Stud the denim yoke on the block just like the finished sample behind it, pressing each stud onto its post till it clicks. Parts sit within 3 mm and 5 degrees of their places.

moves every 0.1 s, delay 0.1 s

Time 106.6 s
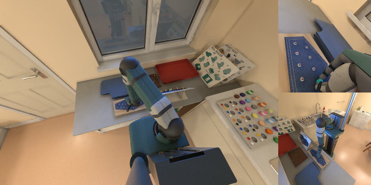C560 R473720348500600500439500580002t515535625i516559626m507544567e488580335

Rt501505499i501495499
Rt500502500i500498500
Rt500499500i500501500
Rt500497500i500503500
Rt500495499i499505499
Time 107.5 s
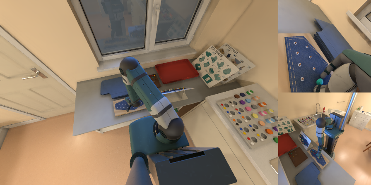C560 R473721348500600500439500580012t515528625i515566626m507544570e488580335

R500489500m500500502
R501480501m500500502
R507477509500503500500t500501500
R514481520500507500500m499500502
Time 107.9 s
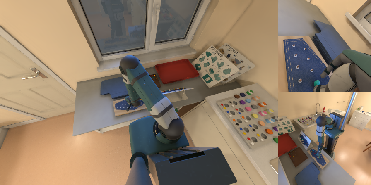C560 R474715349500600500440500580011t515529625i515565626m507544572e491573334

R523489532500510500500
R529496541500513500500m500499501
R533499545500514500500
R534500546500513500500
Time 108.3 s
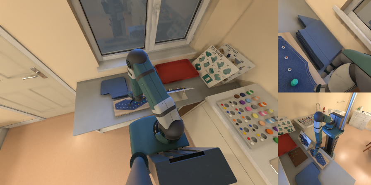C560 R483711363499600500453500588010t515529625i515565626m506544574e502570339

R535500545500512499500
R535500545500512499500
R535499545500511500500
R535499546501511500500
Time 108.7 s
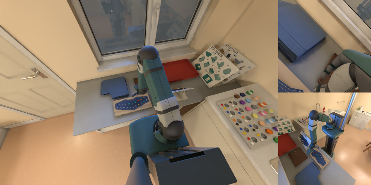C560 R497711382500600499470500595010t515529625i515565626m507543574e514571344

R535500545501510500500
R535500545500509499500
R535500545500508499500
R534499545501508500500
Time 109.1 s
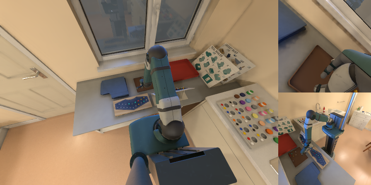C560 R510711401500600499484501599010t515529625i515565626m507543574e525575348

R534500544501508500500
R534502544501507500500
R532508541500506500500
R528514536500505500500
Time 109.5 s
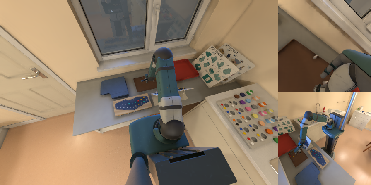C560 R524712419500600500495500600010t515529625i515565626m507543574e533582352

R519516524501503500500
R510515512501502500500
R504509504
hold
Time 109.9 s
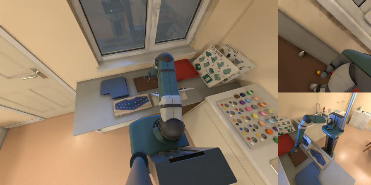C560 R530718428500600499499501600010t515529625i515565626m507543574e535590355

hold
hold
hold
R500508500
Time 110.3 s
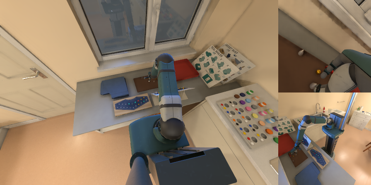C560 R531718428500600500499500600010t515529625i515565626m507543574e535590355

R500515500
R500517500
R500514500t500501500i500498500
R500511500
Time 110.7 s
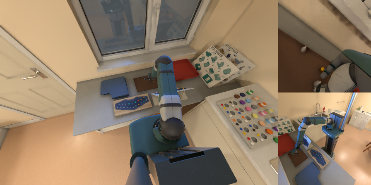C560 R531725428500600500499500600009t515530625i515564626m507543574e535595356

R500509500
R500505500
hold
Rt500506500i501494500
hold
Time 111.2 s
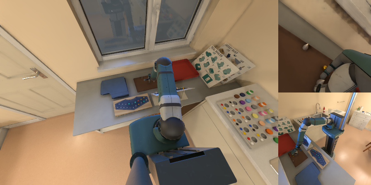C560 R531727429500600500499500600008t515530625i515562626m507543574e535597357

Rt500507500i501493500
Rt500503499
Rt500505498i501493498m500500499
Rt500506498i501492497m500500497
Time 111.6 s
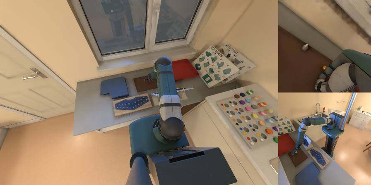C560 R531726429500600500499500600002t515534625i516560627m507543574e535597357

Rt500508498i501491497
Rm500500497
Rm500500497
hold
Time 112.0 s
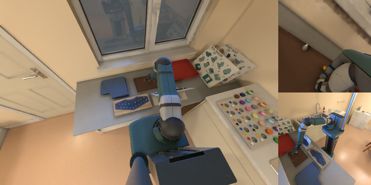C560 R531726429500600500499500600001t515536625i515560626m507544570e535597356

hold
R500491498t501506499m500500498
R500480497
R497472494500499500500
R492472487500498500500
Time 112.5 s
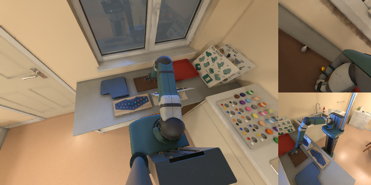C560 R531721428500600500499500600002t515534625i516558626m507544568e535590355

R484475475500497500500
R477480464499495500500
R473488457499494500500
R472495455500494500500
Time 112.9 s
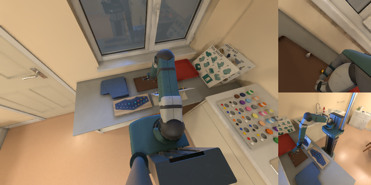C560 R523711416500600500494500600002t515534625i516558626m507544567e531578350

R472500455500493500500
R471501455499493500500
R471501454499493500500
R471500455499492500500
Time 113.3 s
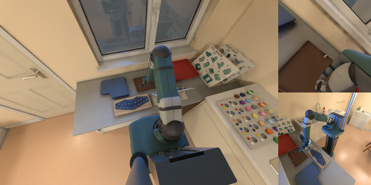C560 R512711397500600500484500599002t515534625i516558626m507544567e523573347

R471500454499491500500
R470500454500491500500
R470500455500490500500
R470501455499489500500
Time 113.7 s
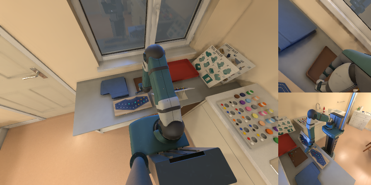C560 R500711378500600501471500596002t515534625i516558626m507544567e513570343

R470501454499489500500
R470500454500488501500
R470500454500487501500
R471501454499487500500
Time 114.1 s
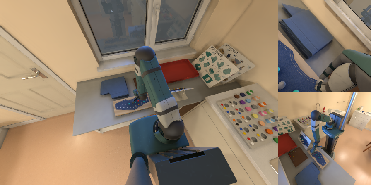C560 R489711359500600501455499589002t515534625i516558626m507544567e501570338

R472501456499487500500
R474502460500487500500
R481505471500490500500
R488508483500495501500
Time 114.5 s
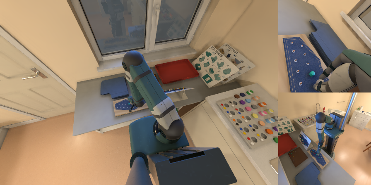C560 R479712342500600500439500579002t515534625i516558626m507544567e490572332

R494506492499498501500
hold
hold
hold
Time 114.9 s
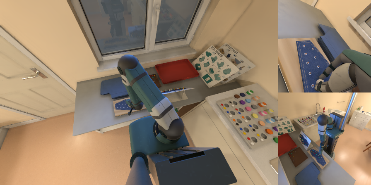C560 R476714339500600500436500577002t515534625i516558626m507544567e487574331

R500508500t501508497i501493498
R500515501
R500515501
R501510500
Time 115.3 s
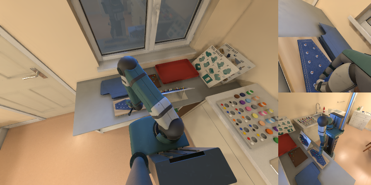C560 R476717339500600500437500577002t515534625i516558626m507544567e486579333

R501507500
R501505500
R500503500
hold
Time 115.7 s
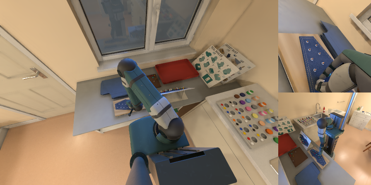C560 R476720339500600500437500577002t515534625i516558626m507544567e485581334

hold
R500500500500500500500t501506499i501495499
Rt500502500i500498500
Rt500499500i500501500
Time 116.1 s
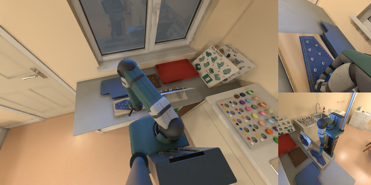C560 R476720339500600500437500577002t515534625i516559626m507544567e485581334

Rt500497500i500503500
Rt500495499i499505499
Rt500493500i499507499m500500502
Rt500497500i499504499m500499504
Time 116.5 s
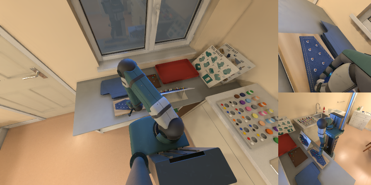C560 R476720339500600500437500577008t515531625i515562626m507544567e485582334

Ri500501500
R500498500t500501500i500499500m500499503
R500489500m500500502
R501480502
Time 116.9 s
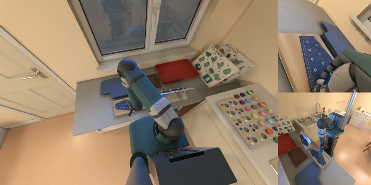C560 R476720339500600500437500577010t515528625i515565626m507542572e486580333

R506478510500503500500m499501502
R512482521500507500500
R519489535500511500500
R524496546500514500500
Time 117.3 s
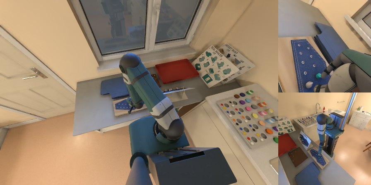C560 R479712345500600500442500581011t515529625i515565626m506543574e494571334

R527499551500514500500
R528500551500513500500
R529500551500513500500
R530500551500512500500
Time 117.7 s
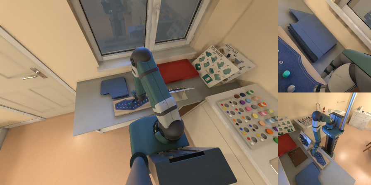C560 R490711365500600499459500591011t515529625i515565626m506543574e507570341

R530500550501511499500
R529499550501510500500
R528499550500509500500
R529499551500509499500
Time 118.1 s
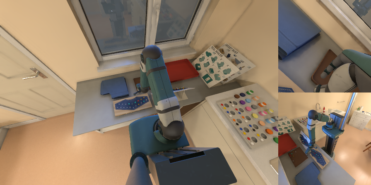C560 R501711386499600500475500597011t515529625i515565626m506543574e518572346

R529500551501508500500
R529500550501508500500
R529499550501507500500
R529499550500506499500
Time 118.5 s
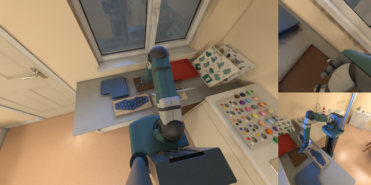C560 R513711408499600499486500599011t515529625i515565626m506543574e526577350

R528500550500506500500
R527502549501506500500
R526508546501505500500
R523514541501504500500
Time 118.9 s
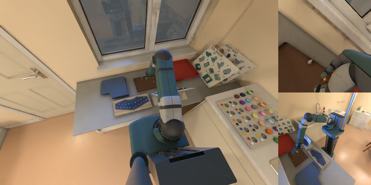C560 R524712429500600499495501600011t515529625i515565626m506543574e533587354

R516517527
R509515514501501500500
R503509505
R501504501
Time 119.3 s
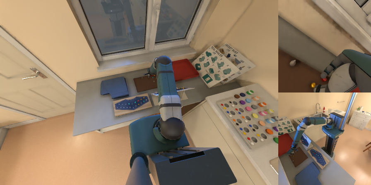C560 R529718439500600499498501600011t515529625i515565626m506543574e535596356

hold
hold
R500507500
R500514499
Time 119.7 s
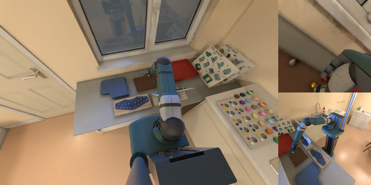C560 R529719439500600500498500600011t515529625i515565626m506543574e535597356

R500517499
R500514500t500503499i500498499
R500511500t500502500i500498500
R500508500
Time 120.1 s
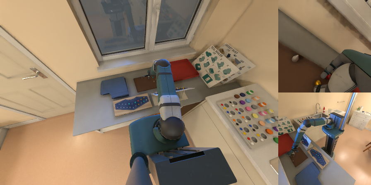C560 R529725439500600500498500600009t515530624i515564625m506543574e535603357

R500505500
hold
Rt500506500i501494500
hold
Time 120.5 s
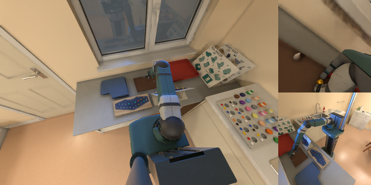C560 R529727439500600500498500600008t515531625i515563626m506543574e535604357

Rt500507500i501493500
Ri501492499
Rt500505498i501493498
Rt500506498i501492497m500500497
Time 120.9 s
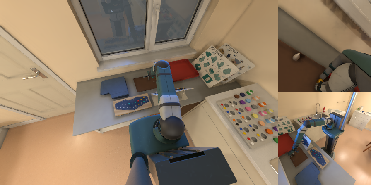C560 R529726440500600501498499600002t515535625i516560627m506543574e535604357

hold
Rm500500497
Rt501505498i501493498m500500497
hold
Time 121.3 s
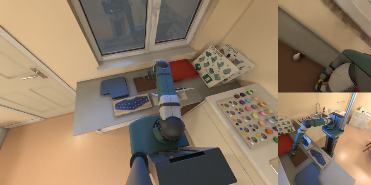C560 R529726439500600500498500600002t515535625i515560626m506544571e535604357

Rm500500497
R500500498
R500491498
R500480498
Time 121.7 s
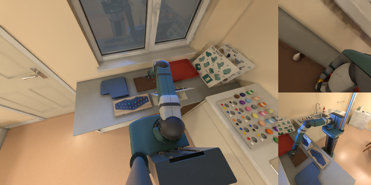C560 R529726439500600500498500600002t515535624i516559626m506544568e535602357

R496472494
R492471486500498500500
R484475474500497500500
R477480464499496500500
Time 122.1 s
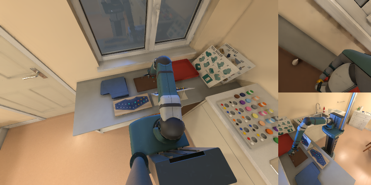C560 R527715435500600501497499600002t515534624i516559626m506544568e533589354

R473489457499495500500
R472496455499494500500
R471500454499493500500
R470500454500493500500
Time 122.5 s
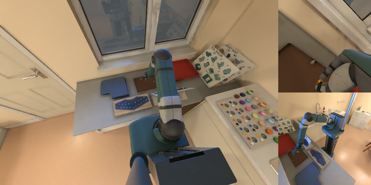C560 R516711417500600500489500599002t515534624i516559626m506544568e527578350

R470500454500493500500
R471500455499492500500
R471500455499492500500
R471501454499492500500
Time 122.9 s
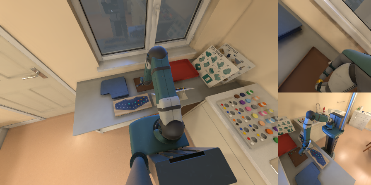C560 R505711398500600500478500598002t515534624i516559626m506544568e519573346

R470501454499491500500
R470500454500490500500
R470500454500490500500
R470500454499489500500
